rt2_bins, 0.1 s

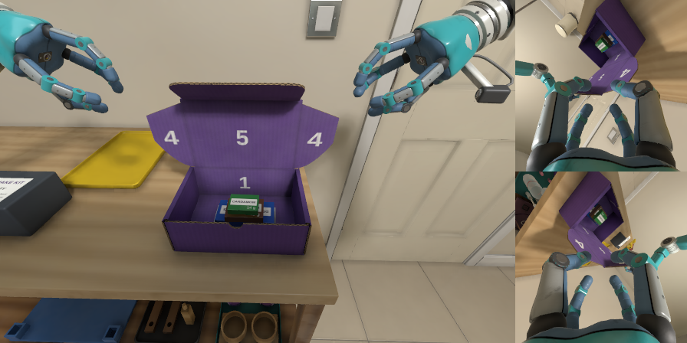R 492 -169 240, -4 80 -60, -1 60 80, 41, tips 0 -27 123, 27 0 124, 0 27 123, -27 0 123. L 491 229 246, -3 -80 -59, 2 59 -81, 41, tips 0 27 123, 27 0 124, 0 -27 123, -27 0 123. Base. Head 0 36. Camera 164 0 333, 81 0 -58, 0 -100 0

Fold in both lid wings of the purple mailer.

0 129 128 127 120 111 140 170 128 128 128 128 128 128 128 128 128 128 128 128 129 128 127 136 110 116 170 128 128 128 128 128 128 128 128 128 128 128 128 128 128 128 128 128
